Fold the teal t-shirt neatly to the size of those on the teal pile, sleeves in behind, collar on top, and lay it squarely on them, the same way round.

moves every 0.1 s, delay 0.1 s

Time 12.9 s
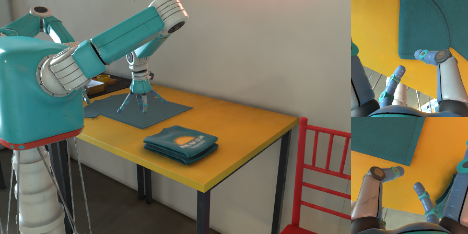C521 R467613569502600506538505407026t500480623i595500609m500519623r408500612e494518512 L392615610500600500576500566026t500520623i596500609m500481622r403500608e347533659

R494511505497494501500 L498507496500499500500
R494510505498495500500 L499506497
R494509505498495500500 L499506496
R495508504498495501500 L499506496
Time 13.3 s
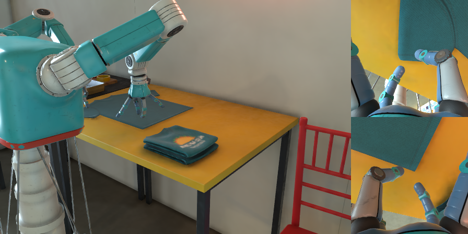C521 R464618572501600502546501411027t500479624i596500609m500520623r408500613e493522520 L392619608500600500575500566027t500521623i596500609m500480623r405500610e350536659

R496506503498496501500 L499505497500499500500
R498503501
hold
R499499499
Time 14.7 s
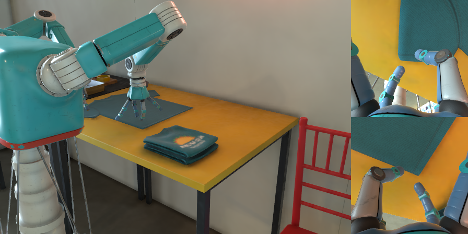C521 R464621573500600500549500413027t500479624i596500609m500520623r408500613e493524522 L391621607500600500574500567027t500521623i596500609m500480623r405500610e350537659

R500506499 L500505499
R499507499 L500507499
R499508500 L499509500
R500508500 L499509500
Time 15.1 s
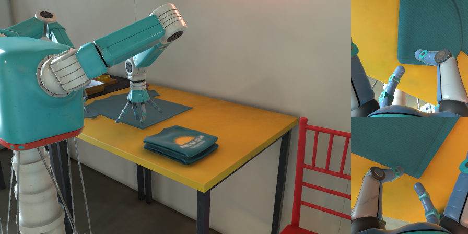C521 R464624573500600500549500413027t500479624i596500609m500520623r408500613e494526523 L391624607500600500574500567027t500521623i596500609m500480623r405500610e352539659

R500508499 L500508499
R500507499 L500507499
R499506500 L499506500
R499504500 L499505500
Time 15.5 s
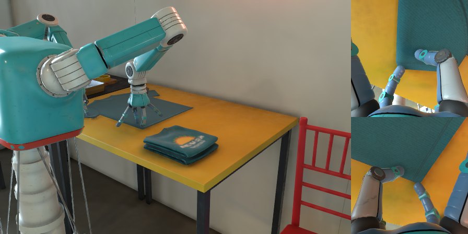C521 R464628573500600500550500413027t500479624i596500609m500520623r408500613e494528524 L391627607500600500574500567027t500521623i596500609m500480623r405500610e352542660

hold
R500500499
hold
hold
L500500500
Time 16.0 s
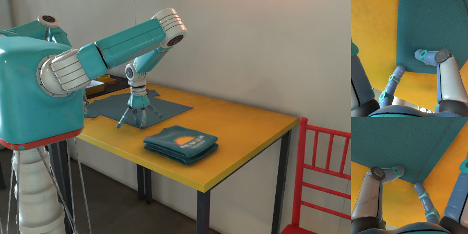C521 R464629573500600500550500413027t500479624i596500609m500520623r408500613e494529525 L391629607500600500574500567027t500520623i596500609m500480623r405500610e353543660

R500500500
R500501500 L500501499
hold
L499501500t500500501
R499499499 L499501500
Lm500499501
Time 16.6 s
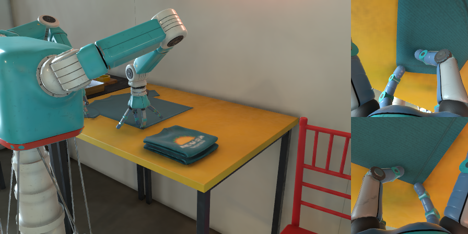C521 R464629573500600500550500413027t500480624i596500609m500520623r408500613e494530525 L391629607500600500574500567026t500520623i596500609m500480623r405500610e353543660

hold
Rt500500499
Lm500499501
R500500500m500501500
L499500500
hold
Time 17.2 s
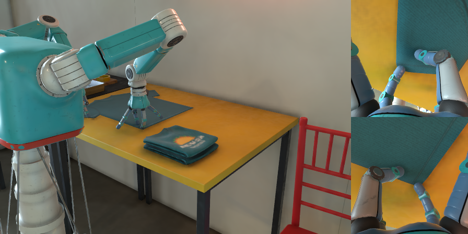C521 R464630573500600500550500413027t500480623i596500609m500520623r408500613e494530525 L391629607500600500574500567026t500520623i596500609m500480623r405500610e353543660

Rt500500501
hold
Lm500498501
Rt500505500m500496500r495500496 Lt500494500m500504501
Lm500505500
Rt500506500m500496500 Lt500494500m500505500
Rt500505500m500495500 Lt500494500m500506500
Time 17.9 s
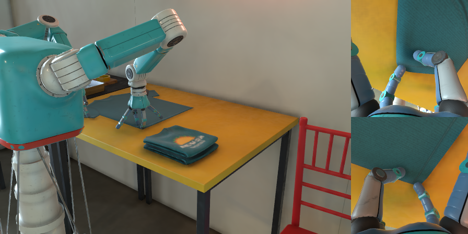C521 R464630573500600500550500413020t500483623i596500609m500517623r405500610e494530525 L391629607500600500574500567018t500515624i596500609m500484623r405500610e352543660

Rt500505500 Lt500494500m500505500
Rt500506499m500495500 Lt500494500m500505500
Rt500506499m500495500 L499501499t500494500m500505500
Rt500505500m500495500 Lt500494499m500505500
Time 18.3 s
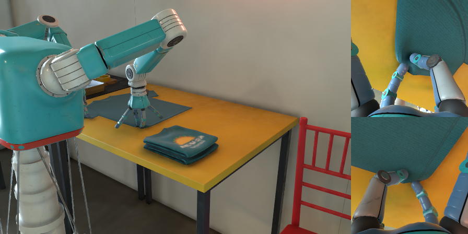C521 R464630573500600500550500413012t500488623i596500609m500513623r404500609e494530525 L391629607500600500574500567007t500509624i596500609m500489623r405500610e352543660

R499500499t500505500m500495500 Lt500494500m500505500
Rt500505500m500495500 Lt500494500m500505500
Rt500506500m500495500 Lt500498499m500503499
Rt500503499m500494499 Lt500486491i498500502m500520488r501500500
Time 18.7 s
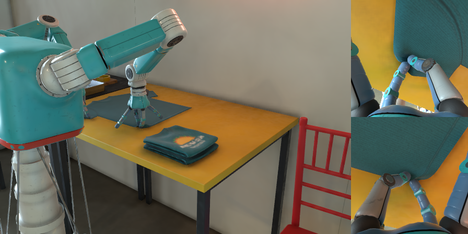C521 R463629573500600500550500413002t500494624i596500609m500509624r404500609e494530525 L391628607500600500574500567000t500505625i596500609m500491625r405500610e353543660

Rt500501499m500493501 Lt500475482i496500503m500533474r503500502
Rt500514492i498500502m500482489r501500501 Lt500469475i495500504m500539463r505500504
Rt500525483i495500504m500469474r503500503 Li495500504r505500504
Rt500532475m500462460r506500505 Li495500504r503500502
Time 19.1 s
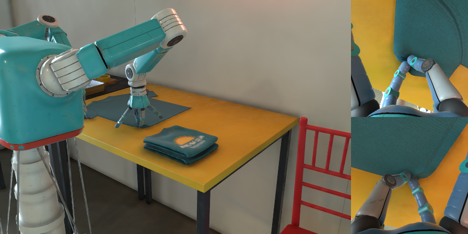C521 R464629573500600500550500413000t500494624i596500609m500506625r404500609e494530525 L391629607500600500574500567000t500504624i592500612m500494623r411500615e353543660

Ri495500504r507500505 Lt500474477i495500504m500534467r502500502
Ri495500504r506500504 Li494500504m500534467
Ri495500504r505500504 Li494500504r501500500
Ri494500504r506500504 Li494500503
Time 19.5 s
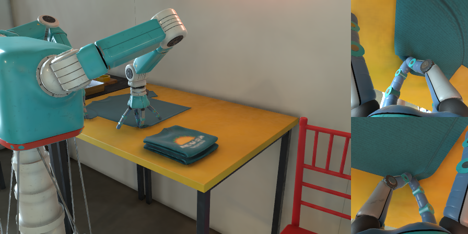C521 R463629573500600500550500413000t500495624i589500614m500506624r412500615e494530525 L391629607500600500574500567000t500502623i586500616m500497622r415500617e353543660

Ri494500504 Li494500503r503500501
Ri494500503 Li494500503m500535466r505500503
Ri495500503r504500502 Li495500503r506500503
Ri496500502r504500502 Li496500502r506500503
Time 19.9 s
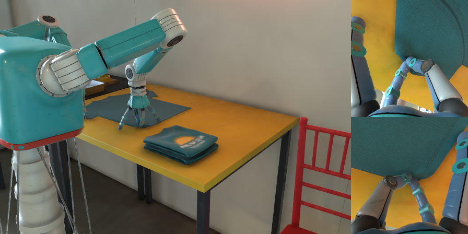C521 R463629573500600500550500413000t500495624i582500619m500506624r417500619e494530525 L391629607500600500574500567000t500502623i579500620m500496622r419500619e353543660

Ri495500502r504500502
Rr504500502 Li498500501r503500501
Ri496500502r504500502
hold
hold
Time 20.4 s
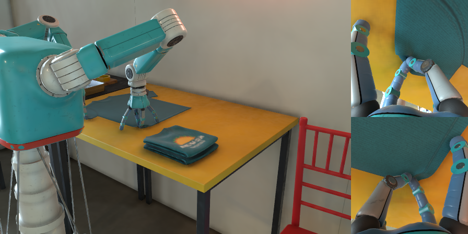C521 R463629573500600500550500413000t500495624i576500622m500506624r423500622e494530525 L391629607500600500574500567000t500502623i575500622m500496622r425500622e353543660

hold
R500499499r501500500 L500498500
R499496498 L499496499
R499494498 L499493499
R499492498 L499491498
R498491498m500466465e498493499 L498491498t500472476
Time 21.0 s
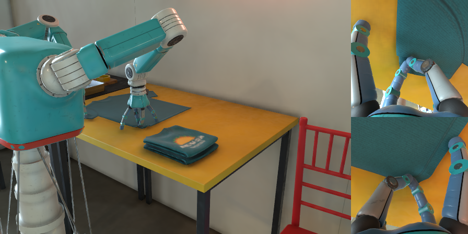C521 R463628572500600500550500413000t500498622i575500622m500503623r425500622e494529525 L391628607500600500574500567000t500503623i575500622m500496622r425500622e352542660

R498491499 L498492498
R498492499 L498492498
R499493498 L499493498t500473477
Rm500464464
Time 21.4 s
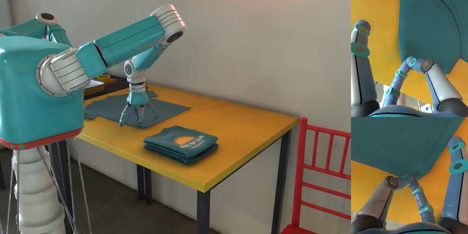C521 R463625572500600500550500413000t500498622i575500622m500505623r425500622e493526524 L390625606500600500574500567000t500503623i575500622m500496622r425500622e352540660

Rt500525479m500464465
R499499500 Lt500478482i496500502m500529475r505500502
Rt500522481i498500501m500467469r502500501 Lt500485488i494500502m500521484r506500502
Rt500516487i495500502m500474479r506500502 Lt500492493i494500502m500511492r506500502
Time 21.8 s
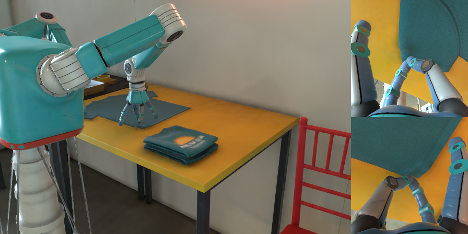C521 R463624572500600500550500413000t500498622i575500622m500505623r425500622e493526523 L390624606500600500574500567000t500504623i572500623m500497622r428500623e352540660

Rt500510492i494500502m500482487 Lt500498498m500501499r505500502
R499499500500499500500t500506493i498500501m500487489r502500501 Lt500501499i501500500m500498500r500500501
R499499500500498500500t500492499i511500495m500504497r489500495 Lt500512501i513500494m500487502r488500495
R498498500500497500500t500477501i522500488m500523501r479500489 L501499500t500520500i516500492m500475502r482500491
